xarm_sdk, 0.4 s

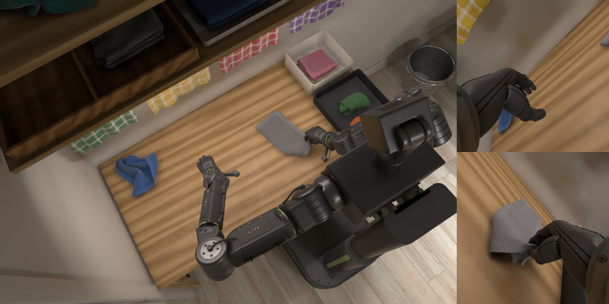R 353 -42 836, 17 4 -99, 96 23 17, 0, tips 12 38 102, 18 51 107, 3 50 106, -11 42 103, -23 43 92. L 430 381 967, 11 -1 -99, -99 9 -11, 42, tips 12 -12 104, 18 -67 105, 3 -67 105, -10 -67 102, -23 -69 92. Base. Camera -59 452 2288, 36 -11 -93, -52 -85 -10
right.set_servo_cartesian([353.2, -42.1, 836.4, 170.3, 0.2, 103.8])
right.set_gripper_position(0)
right.move_thumb(12.3, 38.3, 101.9)
right.move_index(18.2, 51.3, 106.6)
right.move_middle(3.2, 49.8, 106.0)
right.move_ring(-10.7, 41.6, 102.5)
right.move_little(-23.2, 42.9, 91.8)
left.set_servo_cartesian([430.1, 380.6, 967.1, -173.9, 0.0, -95.1])
left.set_gripper_position(446)
left.move_thumb(12.3, -12.0, 104.4)
left.move_index(17.8, -66.8, 105.5)
left.move_middle(3.4, -67.1, 105.1)
left.move_ring(-10.4, -67.2, 102.3)
left.move_little(-22.9, -69.0, 91.6)
base.move(0.0, 0.0, 0.0)

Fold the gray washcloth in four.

right.set_servo_cartesian([360.4, -33.5, 863.8, 170.9, 0.1, 110.6])
right.move_thumb(16.7, 61.9, 87.9)
right.move_index(16.5, 28.2, 96.5)
right.move_middle(4.3, 38.4, 100.5)
right.move_ring(-10.6, 42.3, 102.5)
right.move_little(-23.1, 42.9, 91.8)
left.set_servo_cartesian([429.9, 380.6, 967.3, -173.9, 0.1, -95.1])
left.move_thumb(12.4, -11.7, 104.5)
left.move_index(17.8, -66.9, 105.7)
left.move_middle(3.3, -67.2, 105.1)
left.move_ring(-10.5, -67.7, 102.3)
left.move_little(-23.1, -69.0, 91.4)
